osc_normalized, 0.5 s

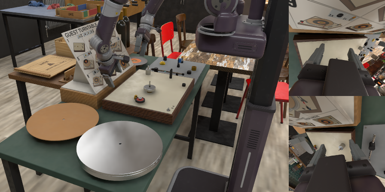R 499 -158 159, 0 54 -84, 0 -84 -54, 78. L 498 140 120, 1 -53 -85, 0 -85 53, 78. Base. Camera -44 1146 608, 32 -83 -46, -93 -37 2

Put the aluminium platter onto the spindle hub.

[-0.005, 0.007, 0.004, 0.000, 0.000, 0.000, -0.66, -0.005, 0.007, 0.001, 0.000, 0.000, 0.000, -0.66, -0.413, 0.638, 0.000]
